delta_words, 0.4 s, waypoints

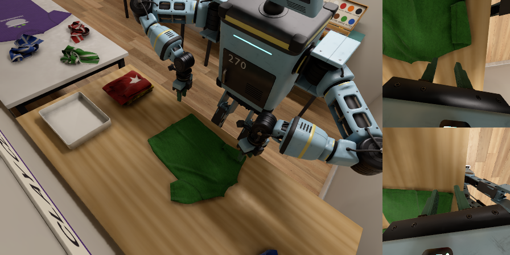R 22 735 791, 1 100 1, 51 -1 86, 36. L 299 727 444, -2 100 0, 91 1 41, 40. Base. Camera 844, 8 78 62, 100 -10 0

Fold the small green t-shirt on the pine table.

R right 47 down 38 near 32 cw 17 close 2 L right 27 down 44 away 70 ccw 17 tipleft 1 close 6 B500500500
